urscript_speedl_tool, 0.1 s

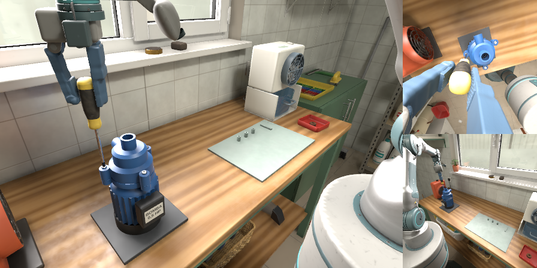R -188 173 422, -1 100 1, 99 0 15, 28. Base. Camera 539, 2 50 86, 100 -3 0

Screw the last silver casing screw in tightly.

speedl(in_tool([-0.029, -0.007, 0.001, 0.01, -0.01, 1.54]), a=5)
rq_move(255)
set_base([0.000, 0.000, 0.00])
